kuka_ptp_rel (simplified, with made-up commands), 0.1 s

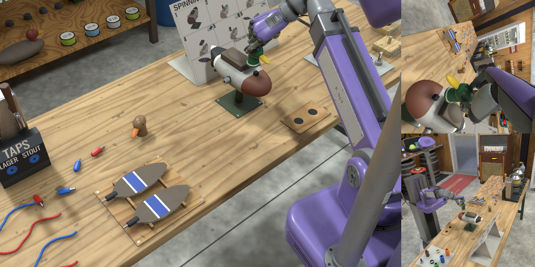R joints 12 110 44 46 -96 -110, 596 25 263, 48 10 -87, -17 98 2, 7, tips 15 31 120, 14 73 123, 7 33 70, -8 29 64, -17 31 57. Torso joints 585. Base. Camera -360 667 1043, 64 -30 -71, -44 -90 -1

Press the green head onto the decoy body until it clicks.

PTP_REL {A1 0.28, A2 -0.70, A3 -1.6, A4 0.00, A5 0.29, A6 -0.70}
GRIP(0.0)
